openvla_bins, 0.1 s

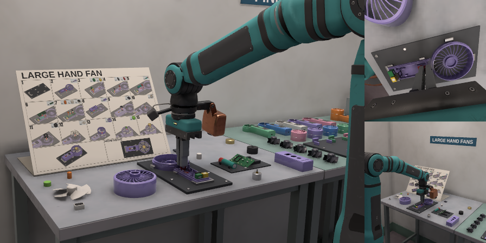R 0 107 1146, -2 98 20, -53 -18 83, 5. Camera 373, 2 -98 -20

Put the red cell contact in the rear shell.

128 128 128 128 128 128 0
